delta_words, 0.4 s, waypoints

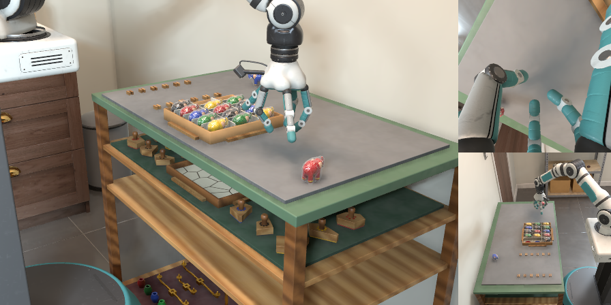R 117 432 1212, 0 100 0, 92 0 39, 42, tips 0 -29 146, 113 -37 129, 17 23 147, -17 23 147, -112 -36 130. Base. Camera 522, 0 38 92, 100 0 0

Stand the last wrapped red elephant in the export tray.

R right 34 down 1 near 68 cw 41 close 1t500500500i500500500m500500500r500500500l498500499 B500500500
